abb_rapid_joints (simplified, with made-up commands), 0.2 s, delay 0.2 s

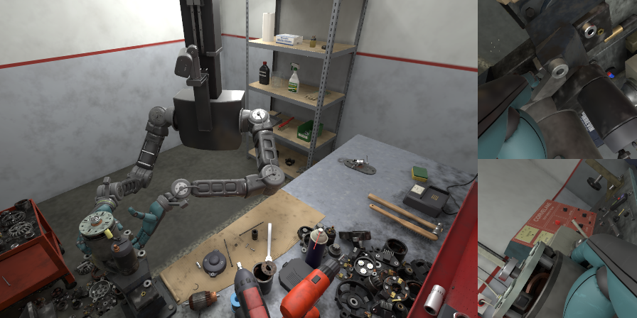R joints 29 17 -12 99 30 -33 86, 710 -153 1166, 55 84 0, 84 -55 -1, 87, tips 10 -2 124, 20 104 125, 4 95 126, -13 97 122. L joints 68 19 -72 92 24 -41 -133, 673 -108 1144, 75 -59 31, -24 19 95, 96, tips 15 36 106, 21 -136 102, 4 -136 104, -12 -134 102. Torso joints 372. Base. Camera 1123 343 1768, -82 -15 -56, -16 99 -2
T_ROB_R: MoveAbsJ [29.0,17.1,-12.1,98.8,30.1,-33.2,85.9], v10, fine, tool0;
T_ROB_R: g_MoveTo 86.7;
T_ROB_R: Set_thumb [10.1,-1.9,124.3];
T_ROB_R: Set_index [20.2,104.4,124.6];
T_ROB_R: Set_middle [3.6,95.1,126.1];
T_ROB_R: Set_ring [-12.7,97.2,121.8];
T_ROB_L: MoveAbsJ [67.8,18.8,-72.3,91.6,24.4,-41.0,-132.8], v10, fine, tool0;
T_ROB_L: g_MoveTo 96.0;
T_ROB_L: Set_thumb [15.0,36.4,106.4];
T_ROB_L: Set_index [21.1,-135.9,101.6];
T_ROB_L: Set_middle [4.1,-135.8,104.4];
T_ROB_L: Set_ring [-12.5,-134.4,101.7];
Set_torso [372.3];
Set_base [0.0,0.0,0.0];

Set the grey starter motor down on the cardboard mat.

T_ROB_R: MoveAbsJ [29.8,17.2,-12.2,99.2,30.0,-33.7,85.8], v50, fine, tool0;
T_ROB_R: g_MoveTo 70.6;
T_ROB_R: Set_thumb [19.6,31.9,125.3];
T_ROB_R: Set_index [20.5,83.8,129.0];
T_ROB_R: Set_middle [4.6,80.0,124.1];
T_ROB_R: Set_ring [-12.5,90.4,122.7];
T_ROB_L: MoveAbsJ [68.1,17.7,-71.4,90.1,22.7,-39.4,-132.4], v60, fine, tool0;
T_ROB_L: Set_thumb [14.9,36.1,106.7];
T_ROB_L: Set_index [21.0,-120.1,112.3];
T_ROB_L: Set_middle [3.9,-120.0,113.2];
T_ROB_L: Set_ring [-12.5,-126.9,107.2];
Set_torso [373.8];
Set_base [-0.1,0.0,0.0];
